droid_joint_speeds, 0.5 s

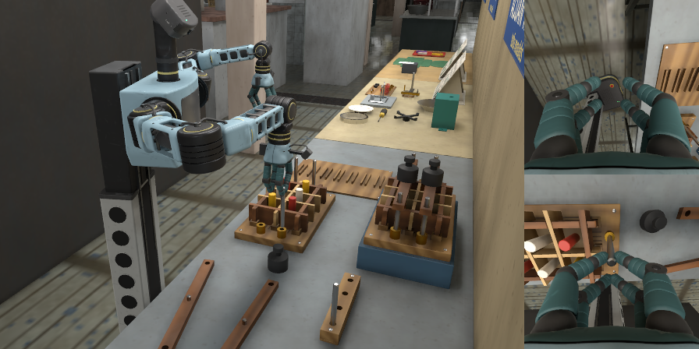R joints 98 53 -91 121 -83 94 -6, 393 -174 163, -2 -4 -100, -28 -96 4, 5, tips 19 -11 130, 19 10 131, -19 4 130, -19 -5 130. L joints 79 117 -65 119 -78 101 -16, 272 498 217, 0 0 -100, 94 -35 0, 28, tips 18 22 131, 19 -22 131, -19 -22 131, -19 21 131. Torso joints 683. Base. Camera 488 -1312 693, -11 91 -39, 99 12 0

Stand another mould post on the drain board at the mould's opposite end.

[-0.04, 0.00, -0.04, 0.01, -0.06, -0.05, 0.00, 1.00, 0.000, 0.000, 0.000, 0.000, 0.000, 0.000, 0.000, 0.000, 0.000, 0.000, 0.000, 0.000, 0.00, 0.00, 0.00, 0.00, 0.00, 0.00, 0.00, 0.75, 0.000, 0.000, 0.000, 0.000, 0.000, 0.000, 0.000, 0.000, 0.000, 0.000, 0.000, 0.000, 0.000, 0.000, 0.000, 0.000]
